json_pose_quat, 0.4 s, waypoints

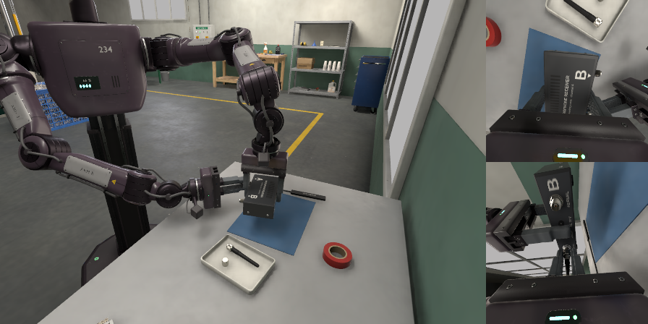R 527 304 82, 25 97 2, -3 3 -100, 14. L 601 320 82, -1 0 -100, -67 -74 0, 75. Camera 1069 -7 457, -78 44 -44, 49 87 1
{"right": {"position": [0.527, 0.304, 0.082], "rotation": [0.709, -0.694, 0.099, -0.078], "gripper": 0.014}, "left": {"position": [0.601, 0.320, 0.082], "rotation": [0.001, 0.933, -0.359, -0.003], "gripper": 0.075}}

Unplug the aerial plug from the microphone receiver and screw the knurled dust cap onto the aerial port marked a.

{"right": {"position": [0.527, 0.304, 0.084], "rotation": [0.494, -0.802, -0.140, -0.304], "gripper": 0.000}, "left": {"position": [0.601, 0.319, 0.084], "rotation": [0.001, 0.933, -0.359, -0.002], "gripper": 0.065}}
